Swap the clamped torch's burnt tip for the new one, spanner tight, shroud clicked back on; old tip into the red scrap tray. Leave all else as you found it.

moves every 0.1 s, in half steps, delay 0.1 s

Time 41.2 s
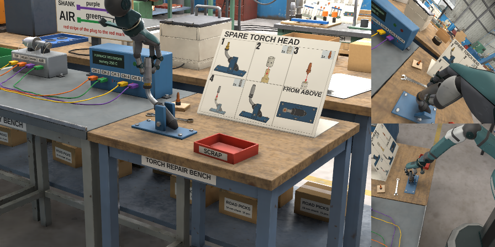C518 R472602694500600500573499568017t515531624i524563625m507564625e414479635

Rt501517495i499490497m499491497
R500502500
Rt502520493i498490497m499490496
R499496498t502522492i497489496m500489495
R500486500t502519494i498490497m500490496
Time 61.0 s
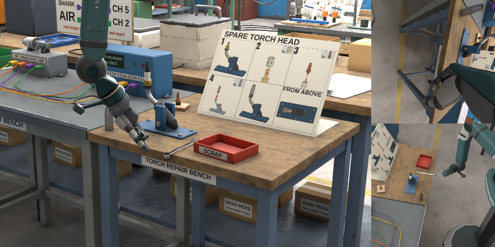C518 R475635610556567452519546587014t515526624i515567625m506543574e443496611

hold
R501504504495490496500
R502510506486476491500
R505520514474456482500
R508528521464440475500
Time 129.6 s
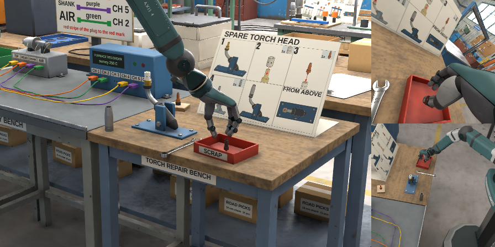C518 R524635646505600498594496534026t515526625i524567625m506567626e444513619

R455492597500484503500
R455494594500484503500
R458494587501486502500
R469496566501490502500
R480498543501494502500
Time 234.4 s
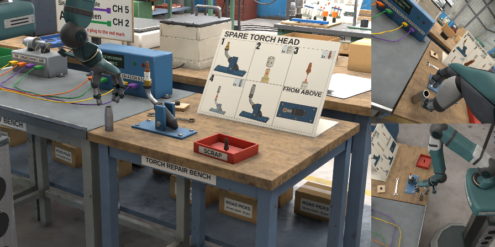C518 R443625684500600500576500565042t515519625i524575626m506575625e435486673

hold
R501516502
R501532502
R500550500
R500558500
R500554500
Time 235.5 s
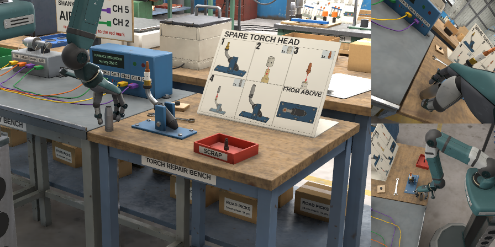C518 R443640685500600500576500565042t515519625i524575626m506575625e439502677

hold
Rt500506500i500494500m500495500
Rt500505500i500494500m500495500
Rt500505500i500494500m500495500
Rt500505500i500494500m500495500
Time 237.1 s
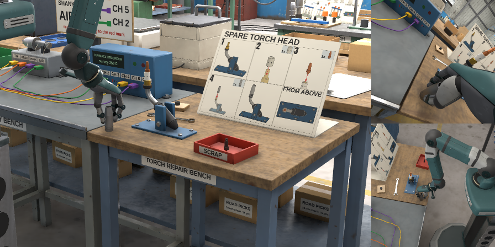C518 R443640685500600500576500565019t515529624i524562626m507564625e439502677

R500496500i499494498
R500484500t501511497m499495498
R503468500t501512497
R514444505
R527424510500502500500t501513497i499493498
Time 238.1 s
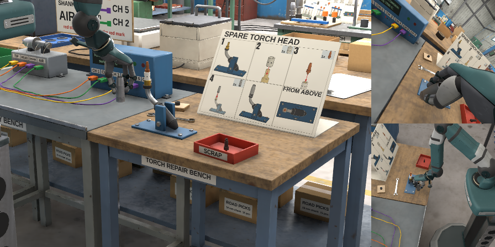C518 R454613689500600500578500563018t516530624i524562626m506564625e431471665

R552412516500504500500
R553414517500504500500
R550416517500504500500
R549426515502504499500m500497499
R540442513
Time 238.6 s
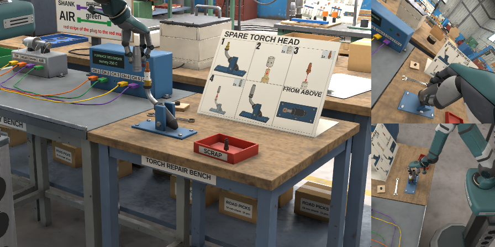C518 R467591693501600500580499559018t516529624i524561626m506563625e421455654

R526468508
R514488505500500500500
R506500501
hold
hold
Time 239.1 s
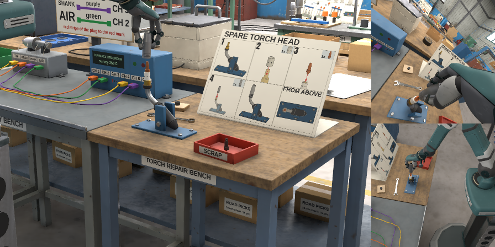C518 R472585694501600500581499559018t515529624i524561626m506563625e419453653

hold
R500500500500500500500
hold
R500498500
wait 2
R500502500500498497500
R500506500499496496500
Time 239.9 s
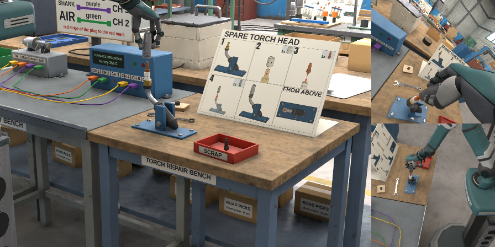C518 R472585694502600500581499559018t515529624i524561626m506563625e420454653

R498508501498494494500
R498508501498492494500
R497508500500492493500
R497512500498494494500
R497522500499496496500
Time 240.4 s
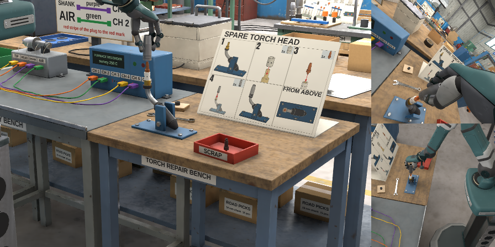C518 R472588695507600499577495563018t515529624i524561626m506563625e421455654

R500532500
R500538500500498497500
R500540500
R500536500
R500530500
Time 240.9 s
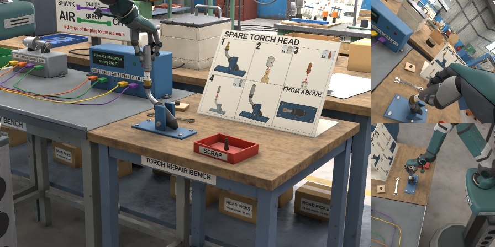C518 R472597695509600499576494565018t515529624i524561626m506563625e427462659

R500518500
hold
hold
hold
R500506500t501520494i498489496m500492496
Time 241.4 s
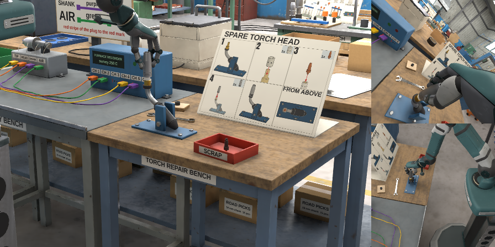C518 R472600695509600499576493565018t515529624i524561626m506563625e428464660

R500512500t501525491i498487495m500489495
R500518500t502526491
R500518500i498487495
R500518500
R500516500
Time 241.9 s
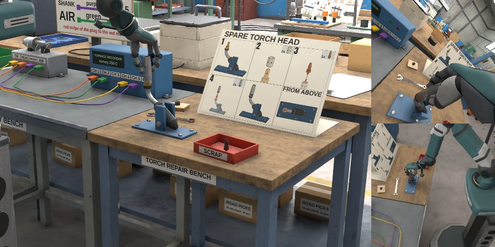C518 R472604695509600499576493565017t514530624i524560625m507563625e431468661

R500516500
R500516500
R500514500
R500518500
R500520500
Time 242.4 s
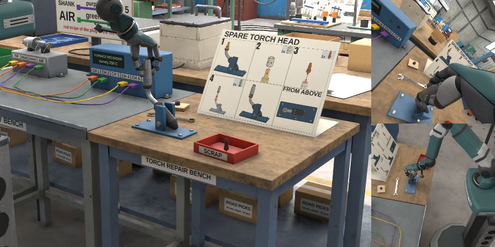C518 R472606695510600500576493565017t514530624i524560625m507563624e432470662

R500522500
hold
Rt505526491
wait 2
R500506500
R500502500
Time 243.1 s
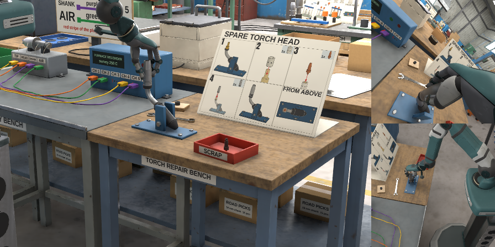C518 R472607695510600499576493565017t513530624i524560625m507563624e433471663

R500498500t506526490
R500494500
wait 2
R500500500t505520494i498490497m499492497
R500502500t502507498i499497499m500497499
R500502500t500499500i500501500m500501500
Rt500497500i500503500m500503500
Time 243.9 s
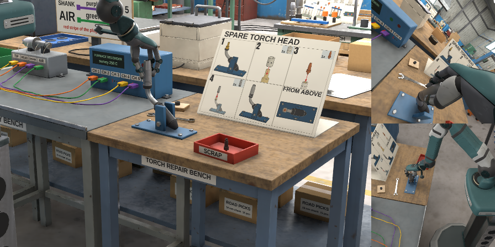C518 R472607695509600499576493565018t514529624i525561625m506563625e432470663

Rt500496500i500505500m500505500
R499500498t501486500i500516500m500517500
R500486500i499515500m500513500
R500468500t501492500m500508500
R500444500
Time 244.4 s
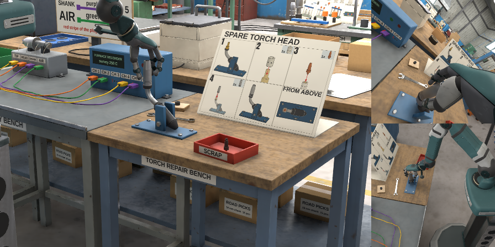C518 R472606695509600499576493565047t514516624i524576625m506578625e431468662

R500424500
R500412500
R500410500
R500412500
R500416500
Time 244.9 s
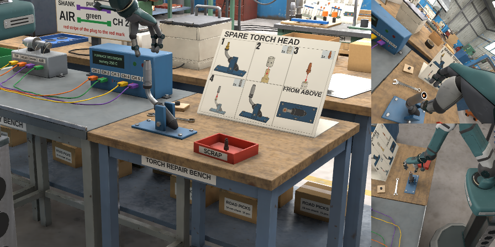C518 R472585695510600499576493565049t515515624i524578625m506579625e418452652

R500434500
R500454500
R502478499
hold
hold
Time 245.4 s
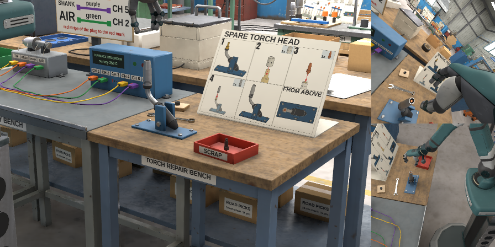C518 R472572694509600499576493565049t515515624i524578625m506579625e410446647

hold
hold
hold
hold
hold
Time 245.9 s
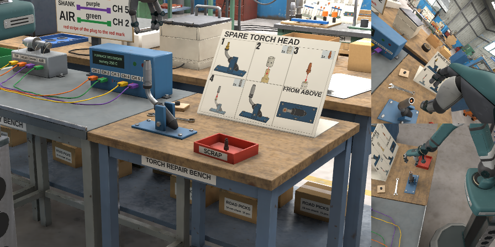C518 R472572694509600499576493565049t515515624i524578625m506579625e411446647

hold
hold
hold
hold
hold
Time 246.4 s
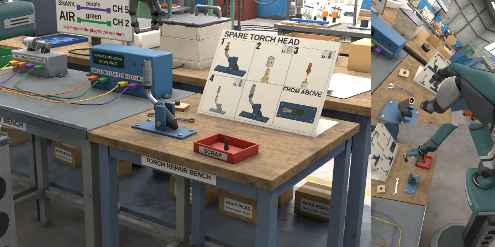C518 R472572694509600499576493565049t515515624i524578625m506579625e411446647

done
